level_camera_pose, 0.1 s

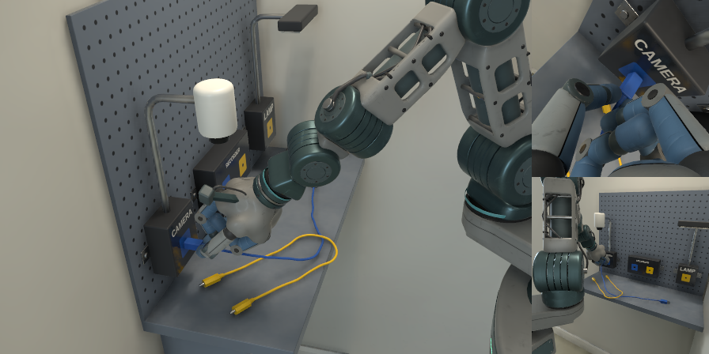R -132 540 728, -66 72 21, 31 0 95, 3, tips 0 -12 158, -14 0 131, 0 10 158, 23 0 97. Base. Camera 1464, -3 50 87, 100 7 0
R467635432434572521531500595003t500500500i500500500m500500500r500500500 B500500500

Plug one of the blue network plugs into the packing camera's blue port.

R463635433433571522532500595000t500502500i498500498m500499500r500500502
